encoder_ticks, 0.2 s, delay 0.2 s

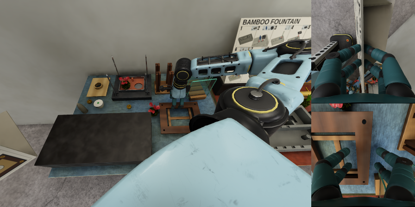R joints 75 98 -99 133 75 -72 76, 304 -359 62, 0 0 -100, 78 -62 0, 51, tips 19 -34 131, 19 33 131, -19 34 131, -19 -34 131. L joints 152 54 -128 70 -64 115 10, 443 420 458, 0 0 -100, 100 0 0, 0, tips 19 4 130, 19 -11 130, -19 -9 130, -19 5 130. Torso joints 699. Base. Head -41 57. Camera 106 -46 586, 41 -36 -84, -65 -76 0
2904,3165,923,3564,2902,1233,2908,51,19,-34,131,19,33,131,-19,34,131,-19,-34,131,3775,2661,593,2847,1320,3361,2166,0,19,4,130,19,-11,130,-19,-9,130,-19,5,130,699,0,0,2048,1585,2694

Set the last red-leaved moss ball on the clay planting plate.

2861,3129,887,3529,2849,1297,2929,52,19,-34,131,19,34,131,-19,34,131,-19,-34,131,3776,2661,593,2848,1320,3362,2166,0,19,-2,127,19,4,123,-19,10,120,-19,-10,122,699,0,0,2048,1586,2694
